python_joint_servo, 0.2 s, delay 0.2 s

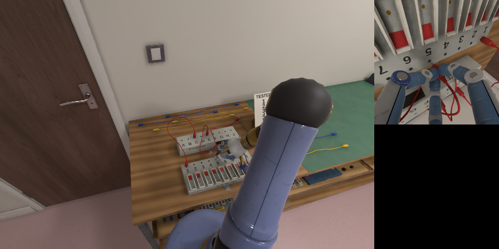R joints 40 25 -3 123 51 51 -137, 424 -134 870, 34 48 -81, 48 65 59, 2, tips 0 -4 142, 11 5 145, -11 3 145. Torso joints 480. Base. Head -15 44. Camera 19 130 1509, 70 -19 -69, -26 -97 0
arm.servo_j([0.693, 0.442, -0.055, 2.146, 0.892, 0.884, -2.388])
arm.gripper.move(0.002)
arm.move_thumb(0.000, -0.004, 0.142)
arm.move_index(0.011, 0.005, 0.145)
arm.move_middle(-0.011, 0.003, 0.145)
torso.move(0.480)
base.move(0.000, 0.000, 0.000)
head.move(-0.264, 0.766)

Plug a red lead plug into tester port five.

arm.servo_j([0.696, 0.469, -0.045, 2.146, 0.913, 0.862, -2.414])
arm.gripper.move(0.013)
arm.move_thumb(-0.001, 0.000, 0.140)
arm.move_index(-0.020, -0.004, 0.122)
arm.move_middle(0.022, -0.006, 0.120)
